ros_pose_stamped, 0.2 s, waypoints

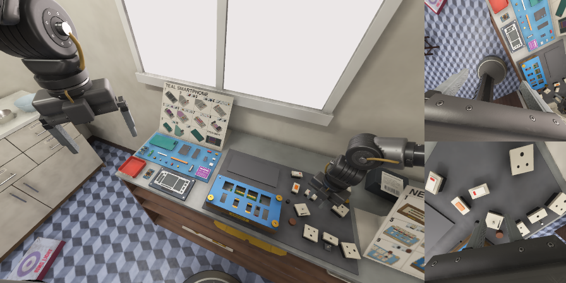R 441 -381 899, -1 0 -100, -76 -64 0, 38. L 380 259 1267, 0 0 -100, 48 -88 0, 110. Base. Camera 130 5 1535, 69 4 -72, 6 -100 0
right_pose: {position: {x: 0.4414, y: -0.3810, z: 0.8991}, orientation: {x: -0.907, y: 0.422, z: 0.003, w: 0.001}}
right_gripper: {position: 0.0384}
left_pose: {position: {x: 0.3803, y: 0.2592, z: 1.2667}, orientation: {x: 0.969, y: 0.247, z: -0.001, w: 0.001}}
left_gripper: {position: 0.1100}
base: {forward: 0.0000, left: 0.0000, turn_left: 0.000}

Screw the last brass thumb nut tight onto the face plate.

right_pose: {position: {x: 0.4870, y: -0.4697, z: 0.8803}, orientation: {x: -1.000, y: -0.002, z: 0.000, w: 0.002}}
left_pose: {position: {x: 0.3802, y: 0.2583, z: 1.2668}, orientation: {x: 0.969, y: 0.246, z: -0.001, w: -0.002}}
